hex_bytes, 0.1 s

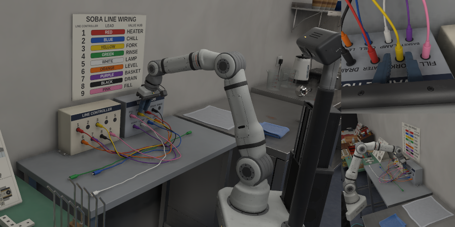R -83 542 1662, -24 95 21, -66 0 -76, 23. Base. Camera 681, 3 32 95, 100 -9 0

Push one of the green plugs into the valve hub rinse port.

8397887868327F28AEC97800800800
